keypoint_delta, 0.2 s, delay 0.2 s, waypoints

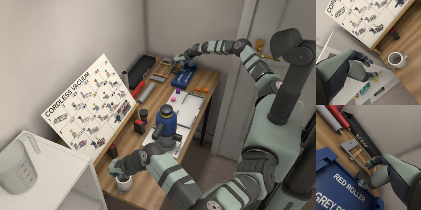R 111 1040 1343, -12 99 4, -91 -13 40, 42, tips 13 12 104, 20 66 105, 5 67 105, -9 33 56. L -139 891 515, 1 100 0, 91 -1 -41, 26, tips 13 -20 105, 20 -58 106, 6 -58 105, -9 -34 55. Base. Camera 1092, 0 71 70, 100 0 0

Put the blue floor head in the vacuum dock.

R501506506500500501500499501t500500501i500499500m500500500r501500500 L501500501494500499502500496t500500500i500500500m500500500r500500500 B500500500
